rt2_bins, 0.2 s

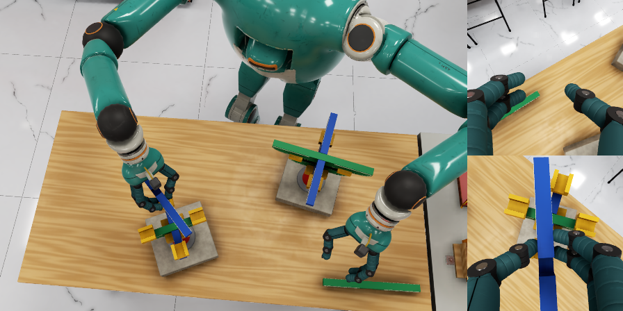R 638 -16 250, 22 38 -90, 91 -42 5, 12, tips 0 -15 143, 12 15 145, -12 14 146. L 582 397 240, 57 -11 -81, -18 -98 0, 46, tips 0 32 145, 12 -32 147, -12 -31 147. Base. Camera 786 254 1168, -32 -18 -93, -47 88 -1

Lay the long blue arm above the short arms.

0 144 146 129 127 127 102 255 128 128 128 128 128 128 128 128 128 128 128 128 128 128 128 162 128 128 128 128 128 128 128 128 128 128 128 128
